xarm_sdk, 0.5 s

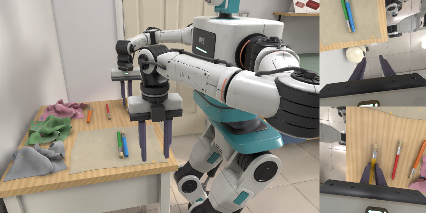R 405 -234 828, 0 0 -100, 100 0 0, 16. L 370 275 891, 0 0 -100, -100 -1 0, 51. Base. Camera 470 790 1270, -19 -89 -41, -98 21 0
right.set_servo_cartesian([404.8, -234.2, 828.0, 179.8, 0.1, 90.1])
right.set_gripper_position(105)
left.set_servo_cartesian([370.2, 274.6, 891.0, 180.0, 0.0, -89.6])
left.set_gripper_position(336)
base.move(0.0, 0.0, 0.0)

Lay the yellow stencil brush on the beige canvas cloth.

right.set_servo_cartesian([404.8, -203.0, 851.4, 176.7, -0.2, 90.1])
right.set_gripper_position(85)
base.move(-0.1, 0.0, 0.0)
